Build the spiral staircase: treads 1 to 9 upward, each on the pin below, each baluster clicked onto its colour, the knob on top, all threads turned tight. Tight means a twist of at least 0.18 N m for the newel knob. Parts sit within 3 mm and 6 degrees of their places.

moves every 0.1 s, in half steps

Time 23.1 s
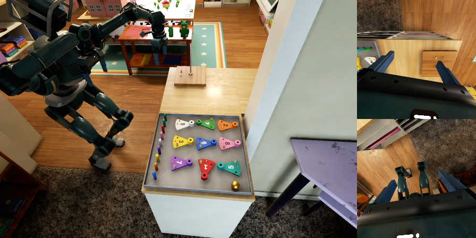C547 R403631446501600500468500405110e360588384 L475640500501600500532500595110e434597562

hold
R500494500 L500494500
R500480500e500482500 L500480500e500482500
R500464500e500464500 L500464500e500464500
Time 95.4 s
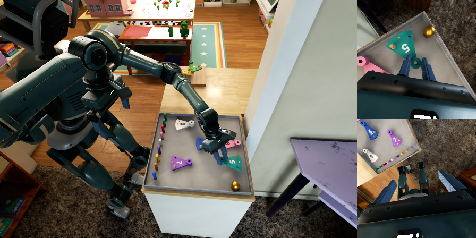C547 R453602347501600500464500407110e408559287 L545679355532586461422500437027e491626442

L491442559500504500500
L489458586500506500500e510480597
L486466602500506500500
L484470609501506502500
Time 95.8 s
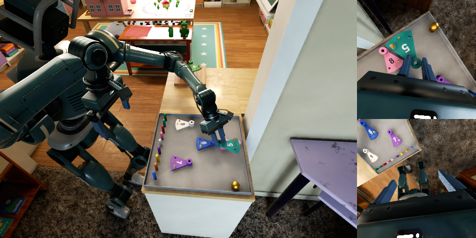C547 R453602347501600500464500407110e408559287 L543668372531586460420500440027e493621461

L484472609501508502500
L485474608501508502500
L487474610501506502500
L485472611500506500500
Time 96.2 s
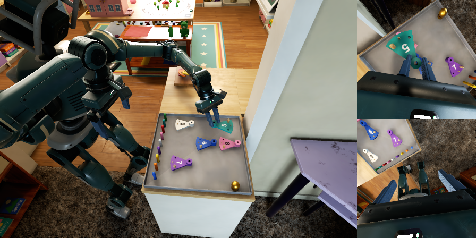C547 R453602347501600500464500407110e408559287 L540662395529587459417500444027e488618483

L484470609500506500500
L485472608500508500500
L487472610500508503500
L487472610500506503500
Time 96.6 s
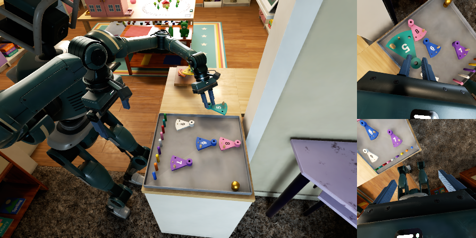C547 R453602347501600500464500407110e408559287 L536656418526586457415500448027e477613502

L485470608500506500500
L485472608500506500500
L485472608500506500500
L487470607500508500500
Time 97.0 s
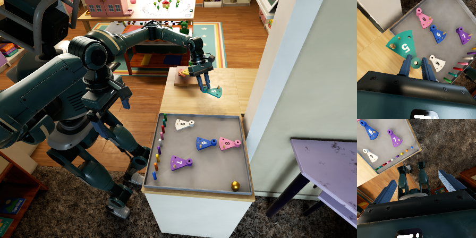C547 R453602347501600500464500407110e408559287 L533650442525586456412500452027e463606516

L487470610501508502500
L487472610501506502500
L485472608500506500500
L487470607500506500500
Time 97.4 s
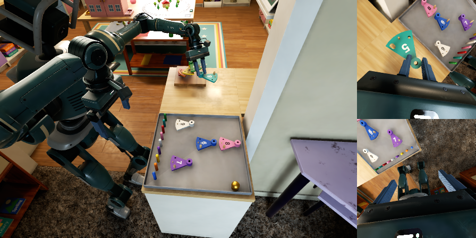C547 R453602347501600500464500407110e408559287 L530643465522587455410500456027e451599524

L487470607500506500500
L485472608500506500500
L487472610500508500500
L487470610500508500500
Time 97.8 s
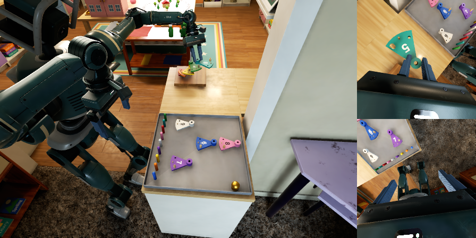C547 R453602347501600500464500407110e408559287 L527637489520586454408500461027e442594527

L487470607500506500500e486500505
L489472606500506500500
L488474601503506500500
L490478587503506500500
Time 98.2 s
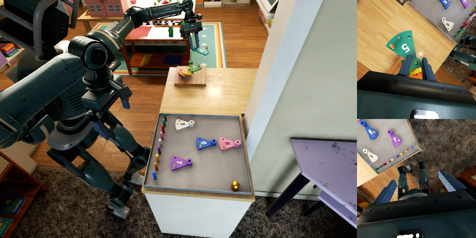C547 R453602347501600500464500407110e408559287 L524631512518586453406500465027e440594527

L491482569
L495488546500502500500
L497492530
hold
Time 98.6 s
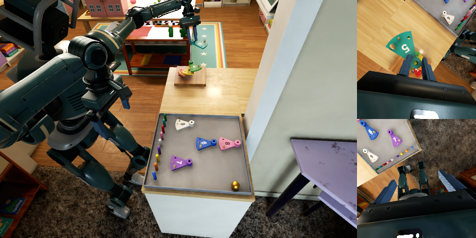C547 R453602347501600500464500407110e408559287 L522628523517586453406500467027e443595527

L500500503
hold
hold
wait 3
L497502512500502500500
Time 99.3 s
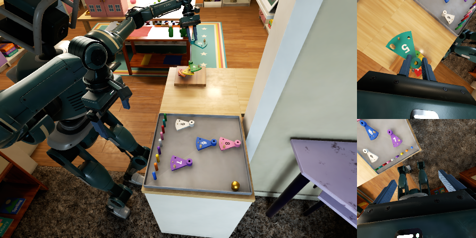C547 R453602347501600500464500407110e408559287 L522628523517586453406500467027e443595527

L492504523
L491508529
L490512527
L493516518
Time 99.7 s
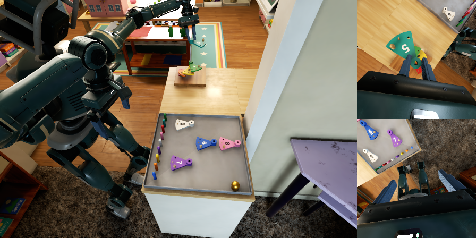C547 R453602347501600500464500407110e408559287 L521629529516586452405500468027e443595527

L498520507
L500520500
L500520500
L500516500
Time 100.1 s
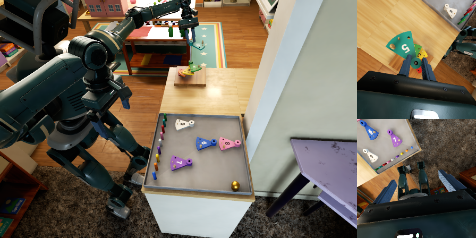C547 R453602347501600500464500407110e408559287 L520634529516587453405500468027e442595527

L500510500
L500506500
hold
hold
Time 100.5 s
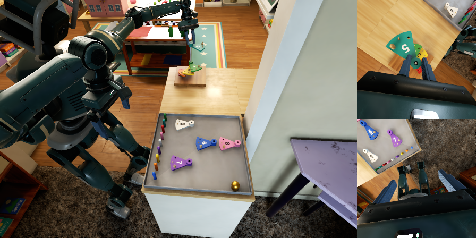C547 R453602347501600500464500407110e408559287 L520635529516587453405500468027e442595527

hold
L500516500
L502534499
L502558499
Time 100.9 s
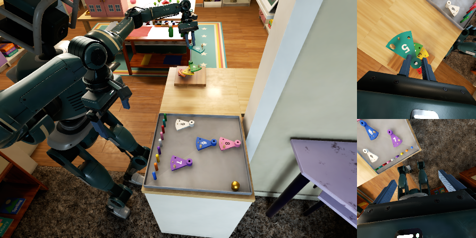C547 R453602347501600500464500407110e408559287 L520639529517587453405500468027e441595527

L502574499
L502580499500502500500
L502574499
L502558499
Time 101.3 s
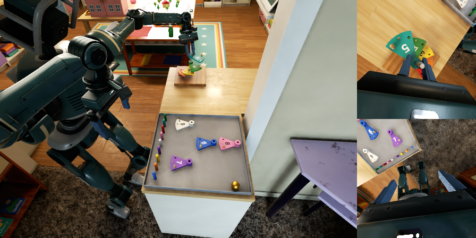C547 R453602347501600500464500407110e408559287 L520656529516586452405500468027e443596527

L502542499
L502524499
L502514499
hold
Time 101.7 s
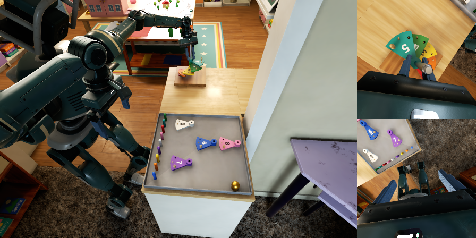C547 R453602347501600500464500407110e408559287 L520661530516587453405500468027e444597526

hold
L502500499500500500513
hold
hold
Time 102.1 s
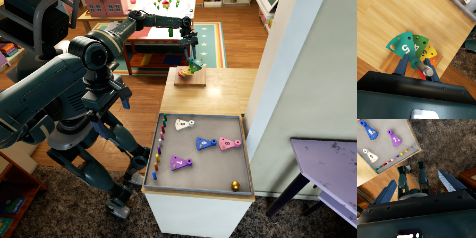C547 R453602347501600500464500407110e408559287 L521661529516587453405500468040e444597526

hold
hold
hold
L499486506
L495472514500500500505
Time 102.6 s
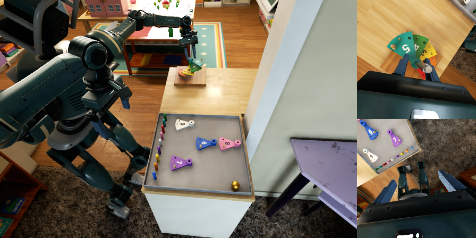C547 R453602347501600500464500407110e408559287 L520659530516587453405501468041e444597526

L488460531
L485456544500500500504
L486456535
L492458513500504500500
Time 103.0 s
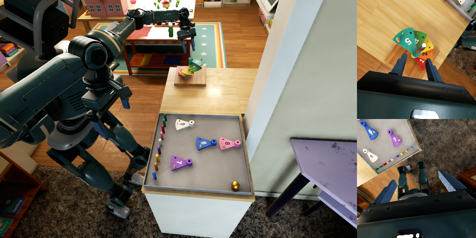C547 R453602347501600500464500407110e408559287 L517650537516587453405501469049e443596527

L503464473500508500500
L511472434500510500503
L516476411500514500500
L519476401500514500500
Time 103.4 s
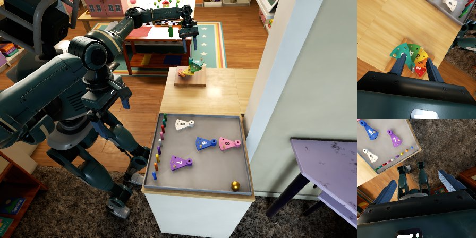C547 R453602347501600500464500407110e408559287 L520644523512587452403501477052e441594527

L523476396500514500500
L521478395500514500500
L521480397498514501500
L521482397498514501503
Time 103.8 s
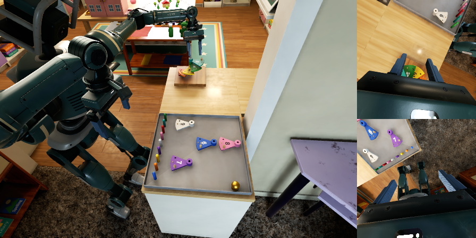C547 R453602347501600500464500407110e408559287 L524640503508587451401500486052e445596526

L519492399500514500500
L519502399500514500500
L519512399500514500500
L518522400500516500500
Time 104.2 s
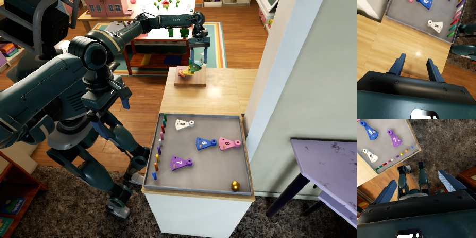C547 R453602347501600500464500407110e408559287 L529640479501587451400500498055e454600522

L517532402497514500500e547518475
L516538404497514500503e549514471
L516542404500514500500
L516544404500514500500
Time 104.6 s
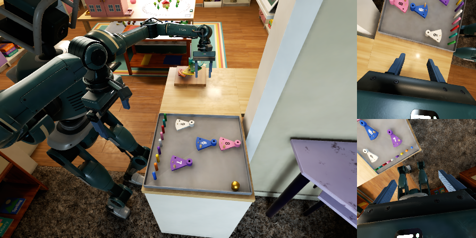C547 R453602347501600500464500407110e408559287 L532647460496587450400500507058e464605516

L516544404500514500500
L516544404500514500500
L516544404500514500500
L516544404500514500500
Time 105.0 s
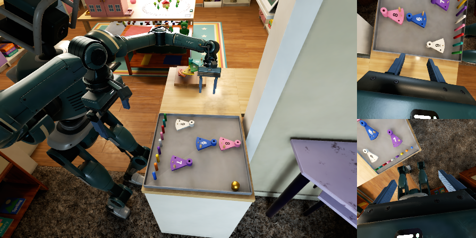C547 R453602347501600500464500407110e408559287 L536658437490587451402499519058e476611505

L516544404499514498500
L516542404499514498503
L516544404500514500500
L516542404500514500500
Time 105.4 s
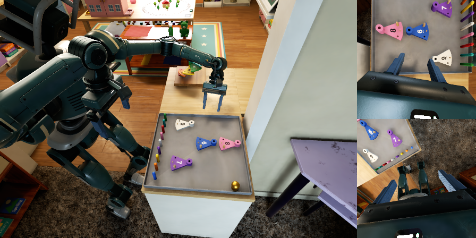C547 R453602347501600500464500407110e408559287 L539667416485587452405499530061e485617489

L515542406499512498500
L516540411499512498500
L514534425502510499500
L510526440502508499500
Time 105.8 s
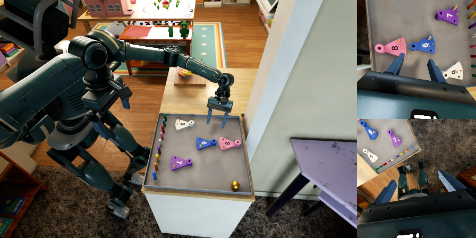C547 R453602347501600500464500407110e408559287 L542675398481587454407499538061e491621469

L507518460499506498500
L505510476
L502504489
hold
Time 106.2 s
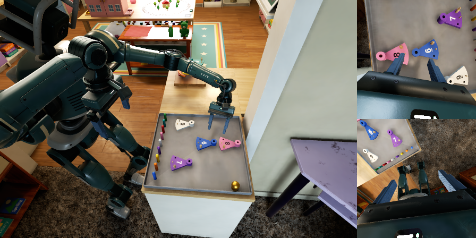C547 R453602347501600500464500407110e408559287 L543677394480587454408500540061e492622462

L500500500
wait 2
L498514494500500500494
L494528485500500500484
L491542477
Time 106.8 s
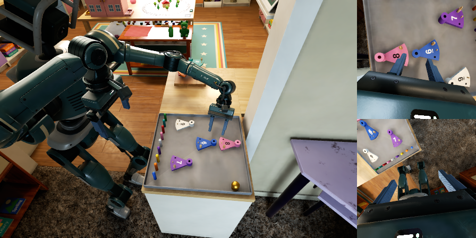C547 R453602347501600500464500407110e408559287 L542680392480587454408500540048e492623461

L489548476500500500494
L489548476
L490538480
L492526486
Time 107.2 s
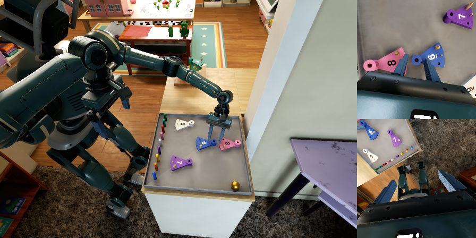C547 R453602347501600500464500407110e408559287 L540690387480587454408500540042e491627456

L497516492
L499508496
hold
hold
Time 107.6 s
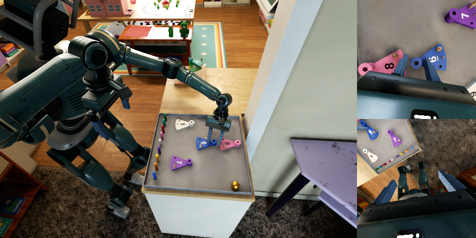C547 R453602347501600500464500407110e408559287 L539692386480587454408500540042e491628455

L501500502500500500460
L501500502500500500460
L500500500500500500462
hold
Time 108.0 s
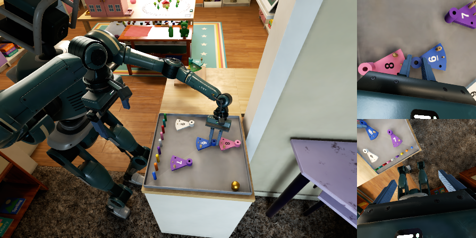C547 R453602347501600500464500407110e408559287 L539692386480587454408500540026e491628455

hold
hold
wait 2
L500480500
L500458500
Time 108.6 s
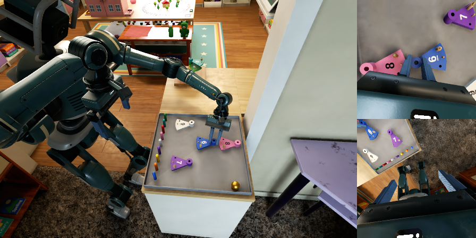C547 R453602347501600500464500407110e408559287 L539689386480587454408500540025e491628455

L501434502
L499422506500496500500
L498430517501488502500
L496448528501480502500
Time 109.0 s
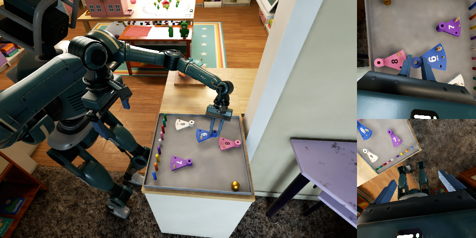C547 R453602347501600500464500407110e408559287 L539675388483587453406500534025e492622462

L495466541500470500500
L494476549500464500500
L492482553498462501500
L495482554498462501500
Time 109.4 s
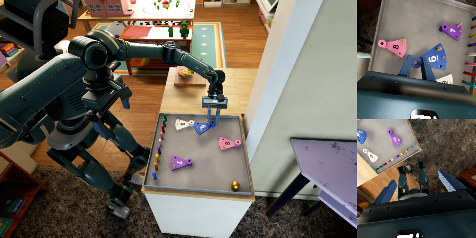C547 R453602347501600500464500407110e408559287 L538669399496587450400501508025e489620479

L495484554501462502500
L495482554501462502500
L492482553500460500500
L493482555500460500500
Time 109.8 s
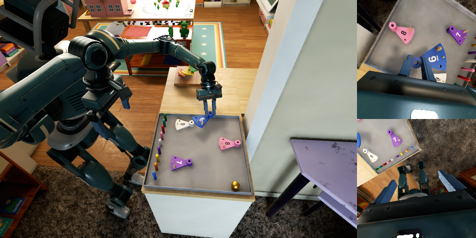C547 R453602347501600500464500407110e408559287 L537665410511586451402500479025e483617493

L493482555500462500500
L495482554500462500500e470474547
L495482554501462502500
L493482555501460502500
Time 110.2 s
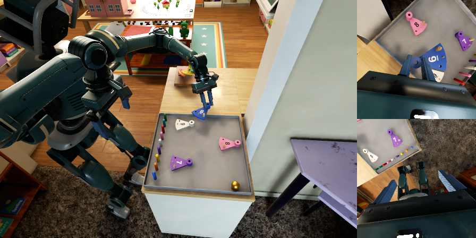C547 R453602347501600500464500407110e408559287 L536662422524587456412500453025e476612504

L494482556500460500500
L494482556500462500500
L495482554500462500500
L493482555500460500500
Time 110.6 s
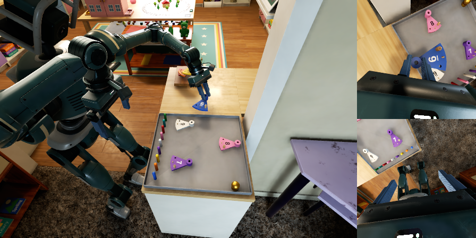C547 R453602347501600500464500407110e408559287 L534658434536586464429500429025e469608512

L493482555501460502500
L494482556501462502500
L494482556500462500500
L492482556500460500500
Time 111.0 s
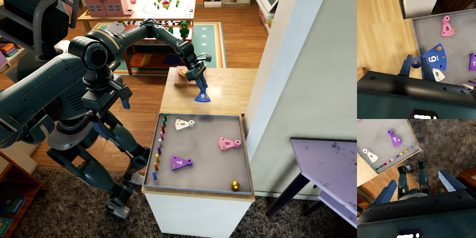C547 R453602347501600500464500407110e408559287 L533654446544587476453500412025e462605517

L492482556500460500500
L493482555502462499500
L494482556502462499500
L492482556501462502500
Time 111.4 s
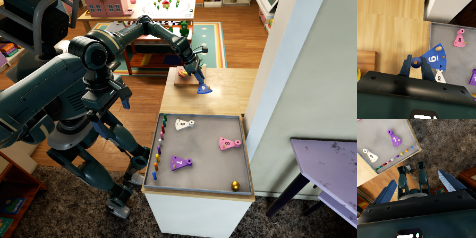C547 R453602347501600500464500407110e408559287 L531650458549586490480500402025e456602521

L492482556501462502500
L492482556500460500500
L493482558500460500500
L492482556500462500500
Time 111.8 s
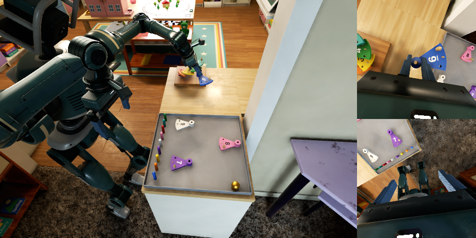C547 R453602347501600500464500407110e408559287 L529646471550587504509500400025e452599523

L492482556502462499500
L492482556502462499500
L492482556501460502500
L490482557501460502500
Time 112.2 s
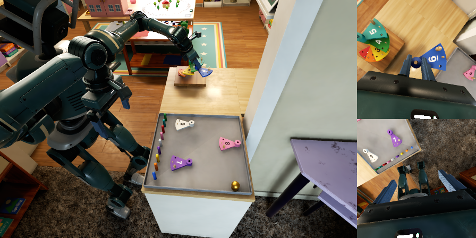C547 R453602347501600500464500407110e408559287 L527642483546587519537500407025e448598525

L490482557500462500500
L490480554500462500500
L490482554500462500500
L489482556502460499500
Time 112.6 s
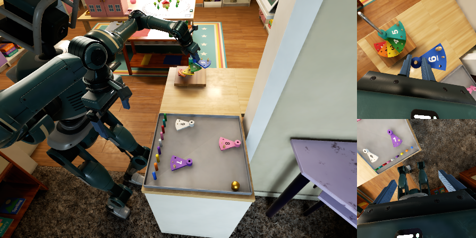C547 R453602347501600500464500407110e408559287 L525638495539587531562500421025e446597526

L489482556502460499500
L492480556500462500500
L492482556500462500500
L489482556501462502500
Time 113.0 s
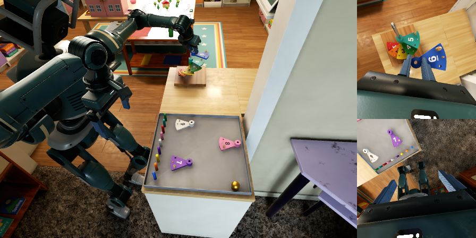C547 R453602347501600500464500407110e408559287 L523634507529587541582500443025e445596526

L488480554503462500500
L489480553502460499500
L489482553500462500500
L491484552500464500500
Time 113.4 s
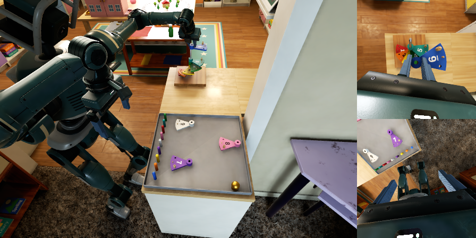C547 R453602347501600500464500407110e408559287 L520630518516587547595500468025e446596526

L491486544502468499500
L493488535502474499500
L495490524500484500500
L498494514500490500500
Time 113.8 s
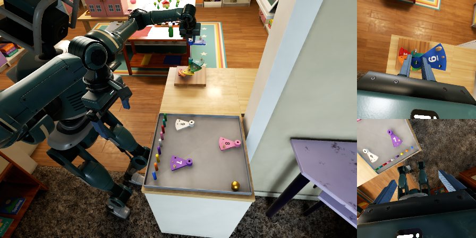C547 R453602347501600500464500407110e408559287 L519628525508587549599500484025e446596525

L499498506
hold
hold
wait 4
L502500516
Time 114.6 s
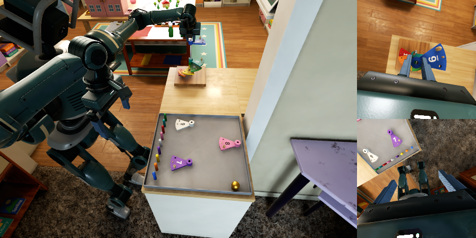C547 R453602347501600500464500407110e408559287 L519628526508587549599500485025e447597525

L503502530500498500500
L501508539
L501512539e492502506
L502516526
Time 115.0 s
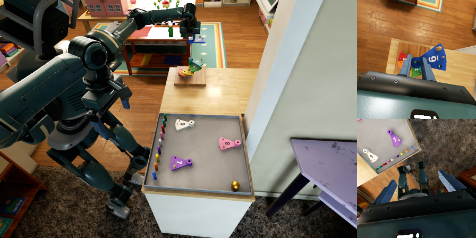C547 R453602347501600500464500407110e408559287 L519630533507587549599500486025e445596526

L502520509
L500522500
L499522498
L500518500
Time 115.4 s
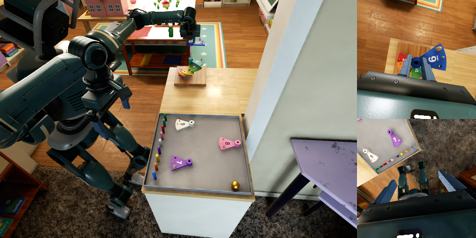C547 R453602347501600500464500407110e408559287 L520635534507586550599500486025e444596526

L500514500
hold
hold
hold
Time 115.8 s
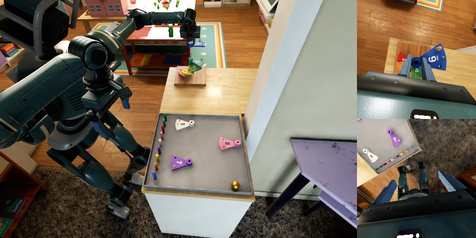C547 R453602347501600500464500407110e408559287 L520636534507587550599500486025e444596526

L500518500
L500542500
L500566500
L500578500
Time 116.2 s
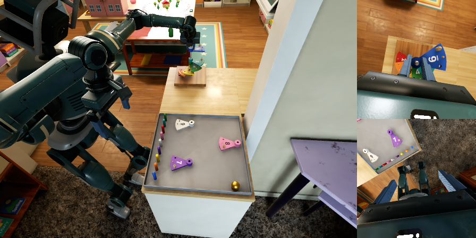C547 R453602347501600500464500407110e408559287 L520646534507586550599500486025e443596527

L500568500
L498550501
L498530501
L500518500
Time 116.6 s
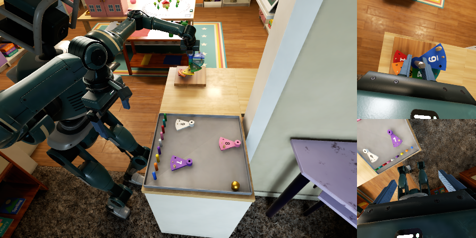C547 R453602347501600500464500407110e408559287 L520656534508586550599499486025e444596526

hold
hold
hold
L498502501500500500514
hold
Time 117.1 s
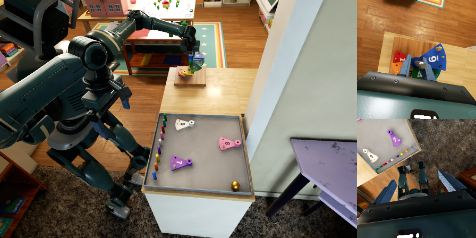C547 R453602347501600500464500407110e408559287 L519656534507586550599500486031e444597526

hold
hold
hold
hold
L502488496
